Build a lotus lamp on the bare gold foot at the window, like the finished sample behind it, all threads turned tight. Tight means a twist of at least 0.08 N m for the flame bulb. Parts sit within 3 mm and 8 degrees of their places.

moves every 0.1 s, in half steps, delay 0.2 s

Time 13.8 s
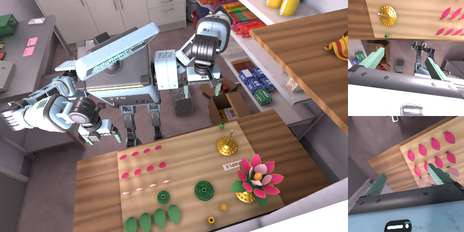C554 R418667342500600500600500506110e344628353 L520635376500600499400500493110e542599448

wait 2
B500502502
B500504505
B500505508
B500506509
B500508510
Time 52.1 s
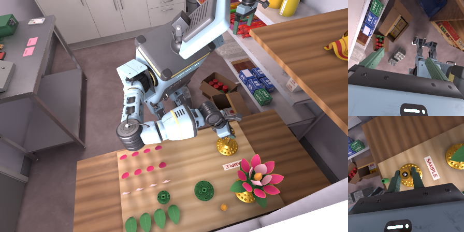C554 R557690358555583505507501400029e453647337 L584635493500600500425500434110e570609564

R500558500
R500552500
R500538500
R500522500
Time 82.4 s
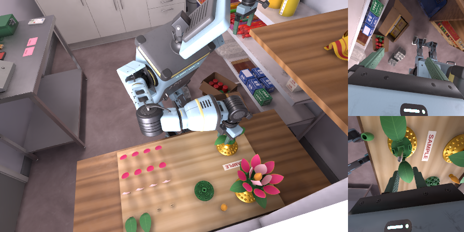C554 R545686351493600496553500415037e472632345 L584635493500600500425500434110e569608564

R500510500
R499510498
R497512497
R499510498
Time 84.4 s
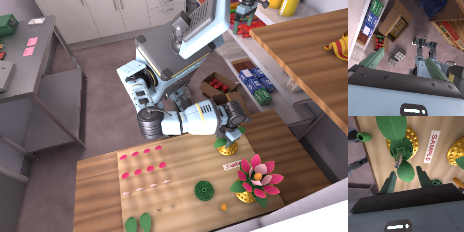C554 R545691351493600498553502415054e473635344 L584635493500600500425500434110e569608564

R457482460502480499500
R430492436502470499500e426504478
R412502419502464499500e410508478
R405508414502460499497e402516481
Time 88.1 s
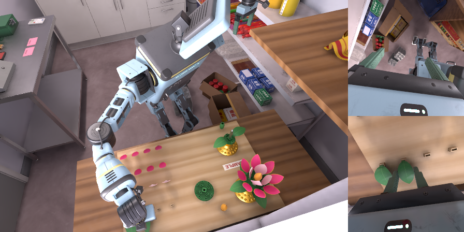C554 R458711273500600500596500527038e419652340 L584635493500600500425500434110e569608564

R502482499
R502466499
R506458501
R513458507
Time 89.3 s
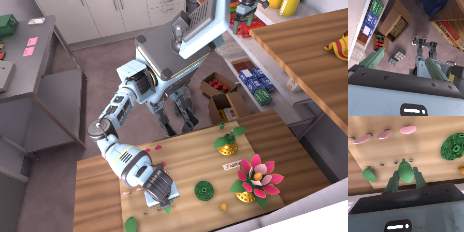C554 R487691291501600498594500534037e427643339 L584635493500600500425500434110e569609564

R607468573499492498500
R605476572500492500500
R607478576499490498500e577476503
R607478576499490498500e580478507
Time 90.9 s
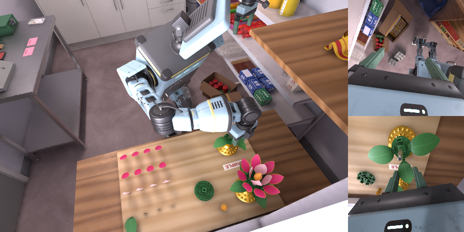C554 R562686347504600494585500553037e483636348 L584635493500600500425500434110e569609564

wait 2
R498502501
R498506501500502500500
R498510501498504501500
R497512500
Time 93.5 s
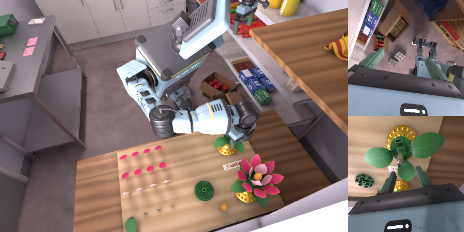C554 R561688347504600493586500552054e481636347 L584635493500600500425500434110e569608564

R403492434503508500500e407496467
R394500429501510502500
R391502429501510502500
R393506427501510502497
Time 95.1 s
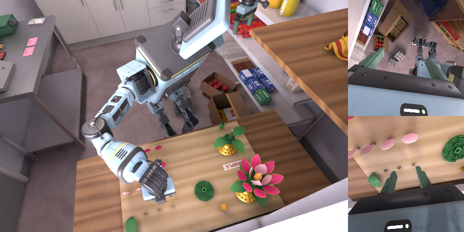C554 R471694288501600498597499524051e415647342 L584635493500600500425500434110e569609564

R403526434501510502500
R420526446500508500500
R447524463500504500500
R472518479
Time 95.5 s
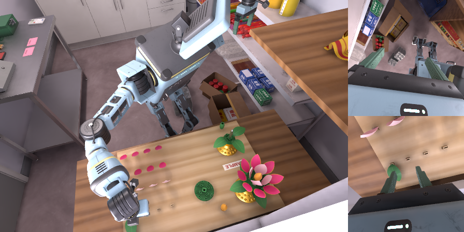C554 R449700273500600500599500516051e415649342 L584635493500600500425500434110e569609564

R490508490498502501500
hold
hold
hold
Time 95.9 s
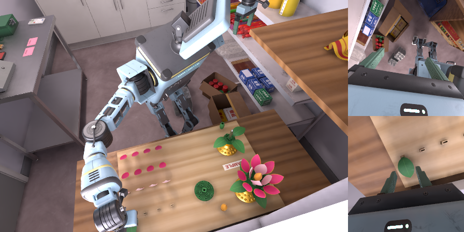C554 R444703269500600500599500515051e416650341 L584635493500600500425500434110e569609564

hold
R500516500
R501530502
R500536500
R500530500
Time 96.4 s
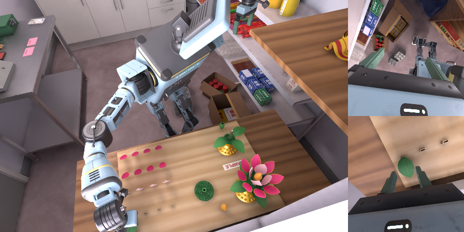C554 R444705269500600500599500515051e416651341 L584635493500600500425500434110e569609564

R500516500
hold
hold
R500500500501502502484
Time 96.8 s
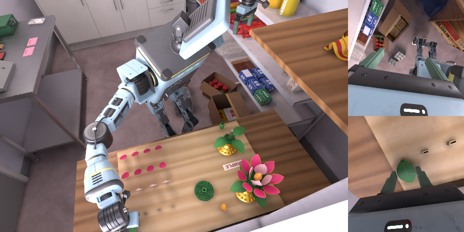C554 R444710269500600500599500515051e415653341 L584635493500600500425500434110e569609564

hold
R500500500500500500500
hold
hold
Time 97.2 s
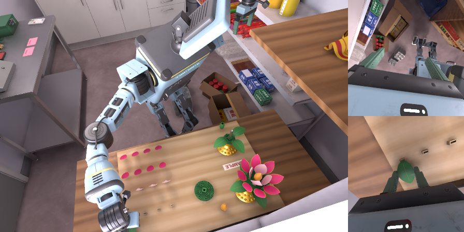C554 R444710269500600500599500514039e416653341 L584635493500600500425500434110e569609564

hold
R500484500
R502468499
R502460499
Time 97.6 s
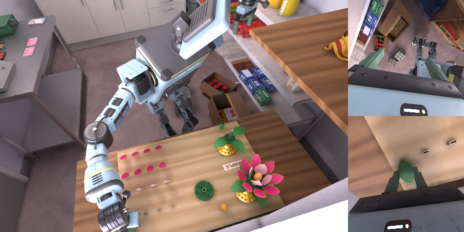C554 R444709269500600500599500514037e416652341 L584635493500600500425500434110e569609564

R506456501500504500500
R516450513500514500500
R532446530500528500500e486474508 Le501500502
R553446553500544500500
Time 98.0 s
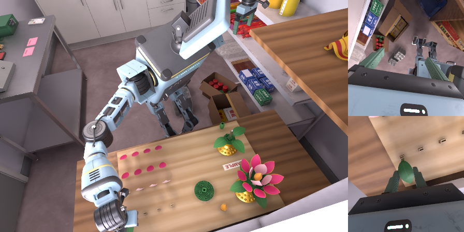C554 R445699270500600500600500509037e416649341 L584635493500600500425500434110e569609564

R571448572500556500500
R577456579498562501500
R581460581498566501500
R582468583499568498500
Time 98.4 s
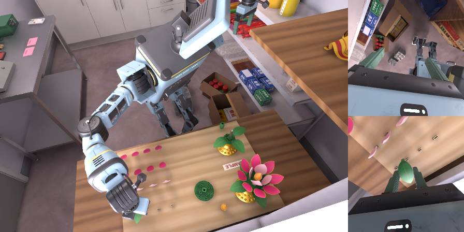C554 R460688284499600499595500470037e412645343 L584635493500600500425500434110e570609564

R585472586499568498500e512484498
R586476587500568500500e528476493
R590478589500572500500e538478490
R591480591500574500500e545476489
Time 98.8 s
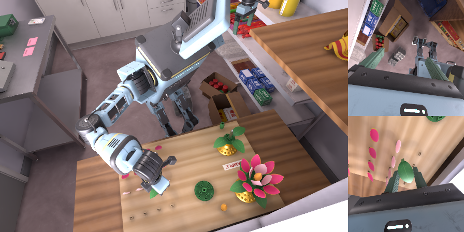C554 R478681303498600498569499427037e414642343 L584635493500600500425500434110e570609564

R591482591500572500500e555472489
R590486589500572500500e564472490
R590490589501574502500e569470493
R590490589501574502500e577466497
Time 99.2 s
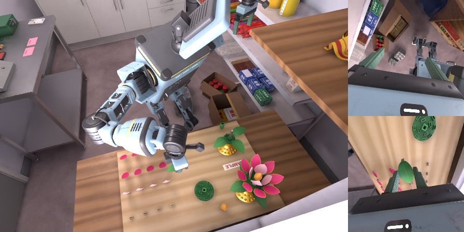C554 R498677323496600498520499402037e427636340 L584635493500600500425500434110e570609564

R591492591500572500500e581466502
R590496589500572500500e585470506
R593500590501574502500e590470512
R593504587501574502500
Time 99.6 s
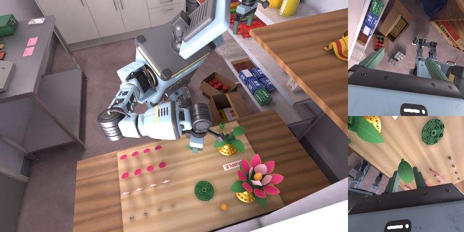C554 R519676343495600501466499406037e445628341 L584635493500600500425500434110e570609564

R593510587500572500500
R588522581502568499500
R583532572503564500500
R563538549503548500500
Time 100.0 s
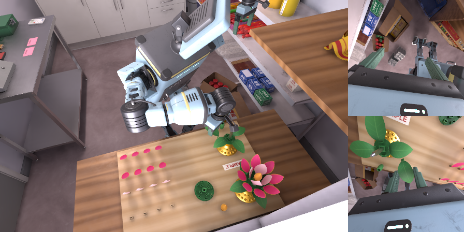C554 R539678362495600504422499437037e466624346 L584635493500600500425500434110e570609564

R539538523500528500500
R517526505499514498500
R506512501
hold
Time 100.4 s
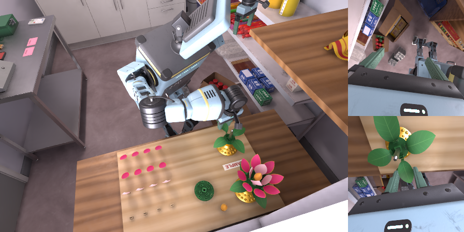C554 R549686368496600506409499459037e476626349 L584635493500600500425500434110e570609564

hold
hold
R499502498
R500506500499498498500e496494501
R502510499496496498500
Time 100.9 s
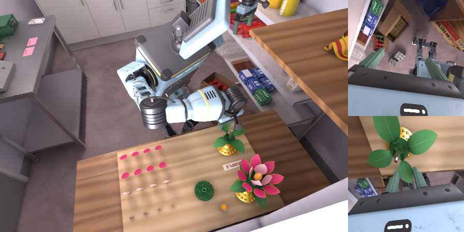C554 R549686368496600506409499459037e476626348 L584635493500600500425500434110e570609564

R500510500
R500510503499500498500
R500510503
R498510501
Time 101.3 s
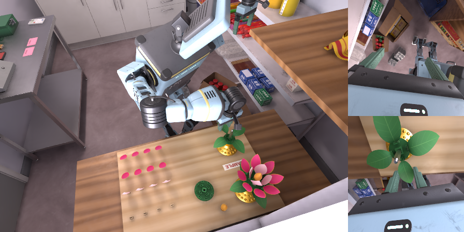C554 R549688369498600504409499458037e476626349 L584635493500600500425500434110e570609564

R499510498
R500510500
R500508500
R500506500
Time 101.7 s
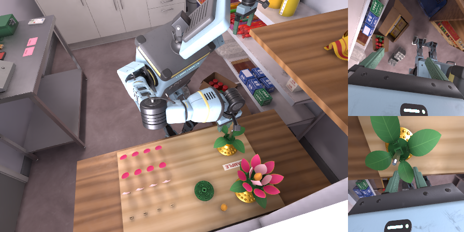C554 R549690369498600503409500458037e476627348 L584635493500600500425500434110e570609564

R500506500
hold
hold
hold
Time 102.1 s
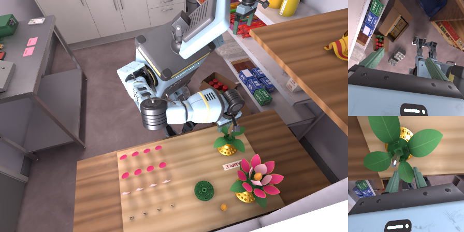C554 R549691369498600503409500458037e476627348 L584635493500600500425500434110e570609564

R500502500500500500517
hold
hold
hold
R500490500
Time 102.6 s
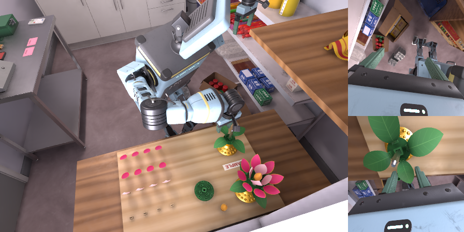C554 R549692369498600503409500458054e476627348 L584635493500600500425500434110e570609564

R500476500497500500500
R500474516487496493482
R497480538466490484500
R496490562446486471500
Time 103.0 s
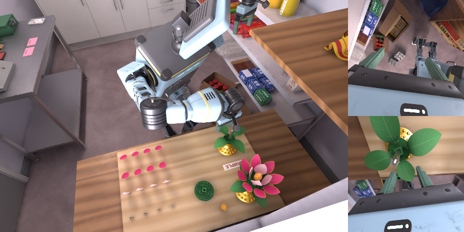C554 R549689369499600501409499458054e476624349 L584635493500600500425500434110e570609564

R497500579435482460500
R504516572443482464500
R518538542468490479500e558508530
R526548510488496492500e548542502
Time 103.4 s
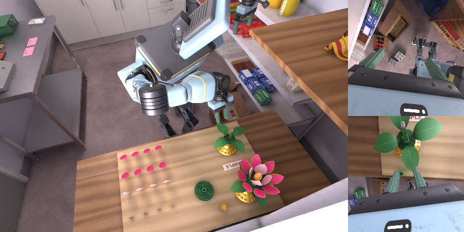C554 R549687383524590463415500447036e481611360 L584635493500600500425500434110e570609564

R520544489
R509528485
R502514493
R502504499
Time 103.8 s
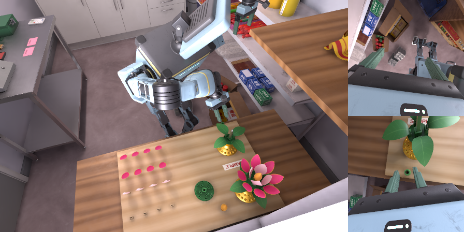C554 R553696385530584455417500444036e488618360 L584635493500600500425500434110e570609564

hold
hold
hold
hold
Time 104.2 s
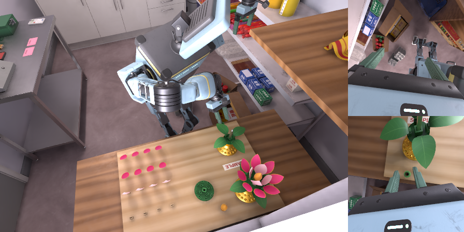C554 R553698384530584455417500444036e488618359 L584635493500600500425500434110e570609564

R502518499
R504538499
R504546499
R503546500
R500544500e516522500
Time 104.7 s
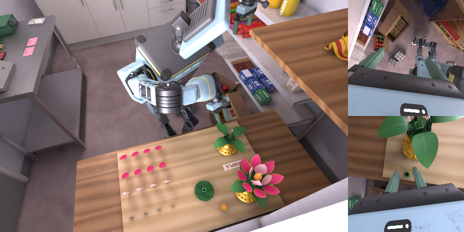C554 R554703384530584455417500444036e491622359 L584635493500600500425500434110e570609564

R500534500e513514503
R500518500
R500506500
hold
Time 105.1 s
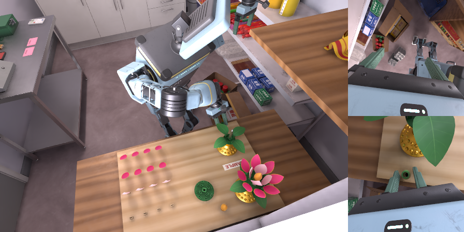C554 R554711384530584455417500444036e494626359 L584635493500600500425500434110e570609564

hold
R500500500500500500485
hold
hold
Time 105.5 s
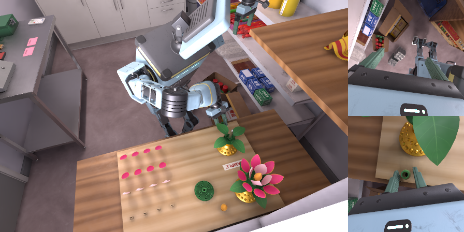C554 R554712384530584455417500444032e494626359 L584635493500600500425500434110e570609564

hold
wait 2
R500484500
R500466500
R499448498500504500500
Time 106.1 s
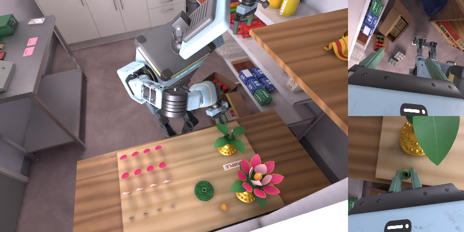C554 R554710384530584455417500444023e493625359 L584635493500600500425500434110e570609564

R499434496500508500500
R502412486500512500500e469452507
R501394476500518500500e465446510
R502388465500526500500e466448512
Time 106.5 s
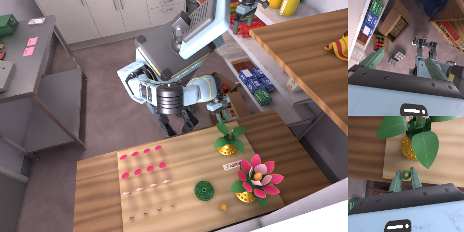C554 R554696383528584453414500449023e488618360 L584635493500600500425500434110e570609564

R505392455500534500500e477470506
R506406444500542500500e490492500
R504424438498544501500e498494504
R503454446498538501500
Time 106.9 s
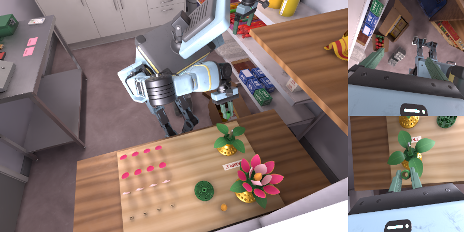C554 R555672373515584448404500472023e483611361 L584635493500600500425500434110e570609564

R504484463499526498500
R502500480499514498500
R501502492
R500502497498502501500
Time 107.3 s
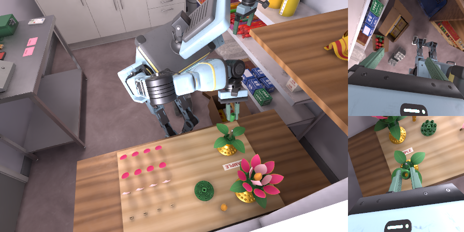C554 R555666364504584446400500493023e484610362 L584635493500600500425500434110e570609564

R500500500
hold
hold
R501504479
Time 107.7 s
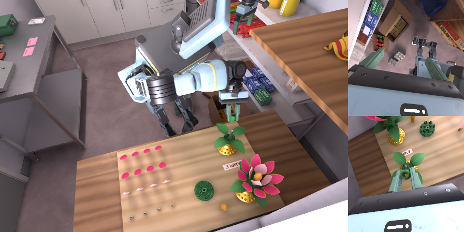C554 R555666364503584445400500494023e484610362 L584635493500600500425500434110e570609564

R503512459
R504522461
R503526472
R502518486
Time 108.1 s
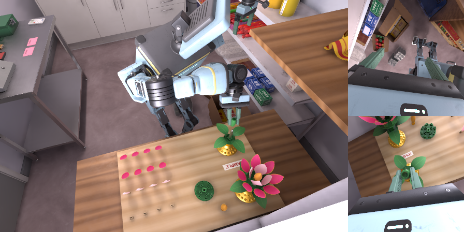C554 R556669358503584445400500494023e483613360 L584635493500600500425500434110e570609564

R500506497
hold
hold
R500500500
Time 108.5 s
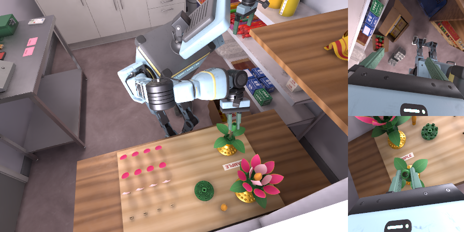C554 R556671356503584445400500494023e483614359 L584635493500600500425500434110e570609564

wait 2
R500502500
R500506500
R500510500
R500512500
R500512500
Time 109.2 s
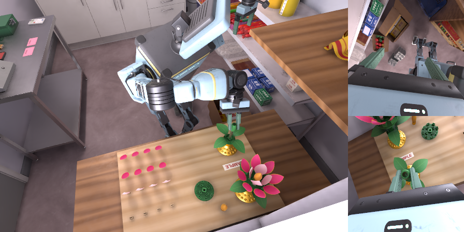C554 R556672356503584445400500494023e483614358 L584635493500600500425500434110e570609564

R498512501
R498512501
R500512500
R500510500
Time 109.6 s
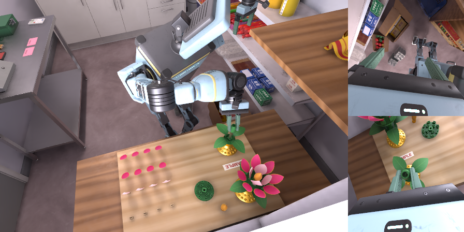C554 R556675356503584445400500494023e484616358 L584635493500600500425500434110e570609564

R500506500
hold
hold
R500520500
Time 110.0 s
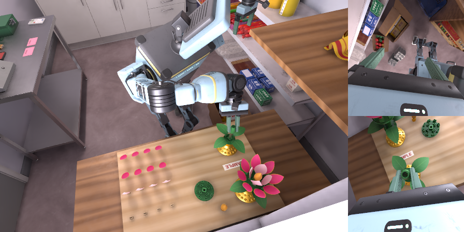C554 R556677356503584445400500494023e484616358 L584635493500600500425500434110e570609564

R500540500
R500552500
R502552499
R500542500
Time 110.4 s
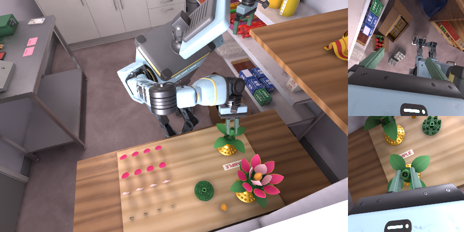C554 R556684356503584445400500494023e485620357 L584635493500600500425500434110e570609564

R500526500e506506501
R501512502
hold
hold
